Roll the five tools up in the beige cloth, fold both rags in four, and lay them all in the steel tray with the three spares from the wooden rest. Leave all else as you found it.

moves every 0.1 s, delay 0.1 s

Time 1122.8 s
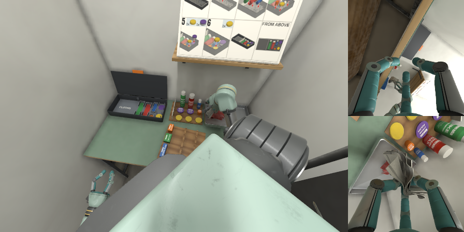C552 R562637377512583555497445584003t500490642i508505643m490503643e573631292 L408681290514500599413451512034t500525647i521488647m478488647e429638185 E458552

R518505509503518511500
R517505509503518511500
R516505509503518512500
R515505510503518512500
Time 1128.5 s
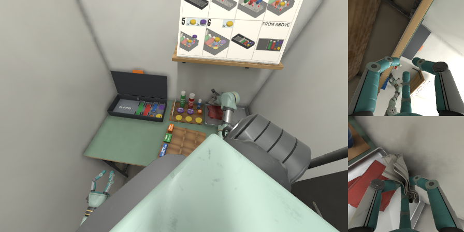C552 R586657406517569570592464513003t500490642i508504643m491502643e557633301 L408681290514500599413451512034t500525647i521488647m478488647e429638184 E458552

R497507485503500499500
R498507486
R498507487502500499500
R499507489502500499500
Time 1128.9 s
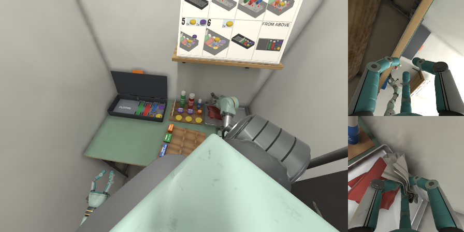C552 R585660402518567572592463512003t500490642i508504643m491502643e556636293 L408681290514500599413451512034t500525647i521488647m478488647e429638184 E458552

R498507490503500500500
R498507490
R498507490502500500500
hold
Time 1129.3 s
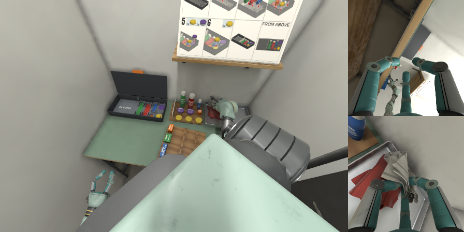C552 R585663399518565574592462511003t500490642i508504643m491502643e555637289 L408681290514500599413451512034t500525647i521488647m478488647e429638184 E458552

hold
R500499498
hold
hold
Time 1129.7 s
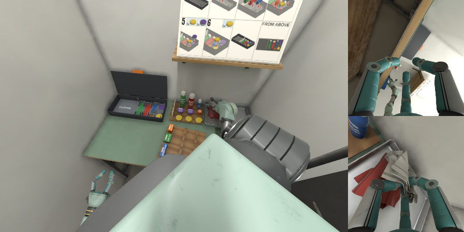C552 R584664398518565574592462511003t500490642i508504643m491502643e555638288 L408681290514500599413451512034t500525647i521488647m478488647e429638185 E458552

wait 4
R500503494501500499500
R499507490502500499500
R498510486503500499500
R498510486504500500500
